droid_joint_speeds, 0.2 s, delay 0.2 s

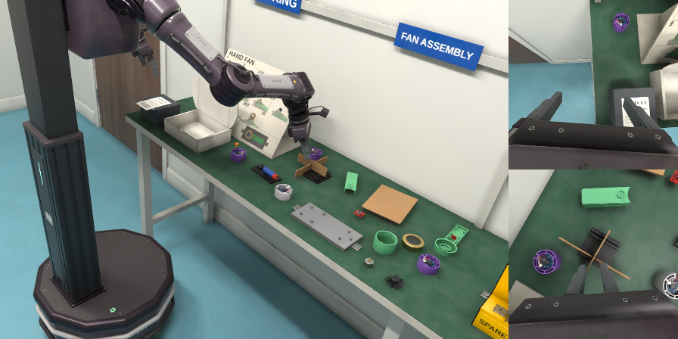R joints 30 44 -31 63 -55 -51 -56, 551 -455 71, 19 -29 -94, -83 -56 0, 26. L joints -3 65 -17 123 -63 -40 -77, 407 278 170, 37 -5 -93, -14 -99 0, 110. Torso joints 823. Base. Camera -559 -1226 829, 63 57 -53, 71 -70 9

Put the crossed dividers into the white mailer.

[-0.06, 0.22, -0.16, 0.14, 0.11, 0.37, -0.53, 0.76, 0.00, 0.00, 0.00, 0.00, 0.00, 0.00, 0.00, 0.00, 0.000, 0.000, 0.000, 0.00]
